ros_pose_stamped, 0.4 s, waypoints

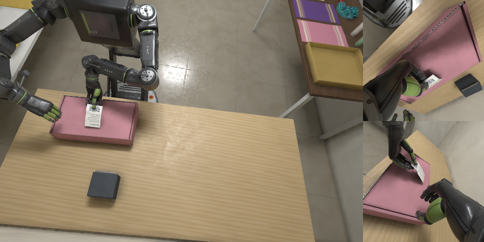R 507 -181 157, 1 7 -100, 18 98 7, 35, tips 15 22 124, 21 72 125, 4 72 125, -12 73 122, -28 75 109. L 442 -5 143, 96 0 -27, 27 0 96, 0, tips 15 -42 124, 20 -53 124, 4 -53 124, -13 -49 121, -28 -51 110. Base. Camera 910 390 1082, -43 5 -90, -8 99 10
right_pose: {position: {x: 0.5070, y: -0.1808, z: 0.1573}, orientation: {x: 0.092, y: 0.995, z: 0.034, w: 0.000}}
right_gripper: {position: 0.0355}
right_thumb: {thumb_x: 0.0153, thumb_y: 0.0217, thumb_z: 0.1242}
right_index: {index_x: 0.0209, index_y: 0.0721, index_z: 0.1254}
right_middle: {middle_x: 0.0041, middle_y: 0.0722, middle_z: 0.1252}
right_ring: {ring_x: -0.0122, ring_y: 0.0733, ring_z: 0.1217}
right_little: {little_x: -0.0279, little_y: 0.0751, little_z: 0.1093}
left_pose: {position: {x: 0.4419, y: -0.0052, z: 0.1426}, orientation: {x: 0.564, y: 0.561, z: 0.428, w: 0.429}}
left_gripper: {position: 0.0000}
left_thumb: {thumb_x: 0.0154, thumb_y: -0.0416, thumb_z: 0.1237}
left_index: {index_x: 0.0202, index_y: -0.0528, index_z: 0.1245}
left_middle: {middle_x: 0.0043, middle_y: -0.0528, middle_z: 0.1241}
left_ring: {ring_x: -0.0129, ring_y: -0.0491, ring_z: 0.1211}
left_little: {little_x: -0.0276, little_y: -0.0514, little_z: 0.1095}
base: {forward: 0.0000, left: 0.0000, turn_left: 0.000}

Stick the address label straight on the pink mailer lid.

right_thumb: {thumb_x: 0.0154, thumb_y: 0.0214, thumb_z: 0.1242}
right_index: {index_x: 0.0209, index_y: 0.0725, index_z: 0.1250}
right_middle: {middle_x: 0.0041, middle_y: 0.0718, middle_z: 0.1250}
right_ring: {ring_x: -0.0122, ring_y: 0.0732, ring_z: 0.1218}
right_little: {little_x: -0.0279, little_y: 0.0749, little_z: 0.1093}
left_pose: {position: {x: 0.4422, y: -0.0058, z: 0.1397}, orientation: {x: 0.564, y: 0.561, z: 0.428, w: 0.429}}
left_thumb: {thumb_x: 0.0172, thumb_y: -0.0516, thumb_z: 0.1200}
left_index: {index_x: 0.0206, index_y: -0.0470, index_z: 0.1225}
left_middle: {middle_x: 0.0047, middle_y: -0.0500, middle_z: 0.1229}
left_ring: {ring_x: -0.0128, ring_y: -0.0490, ring_z: 0.1211}
left_little: {little_x: -0.0277, little_y: -0.0513, little_z: 0.1095}
base: {forward: 0.0001, left: 0.0001, turn_left: 0.000}
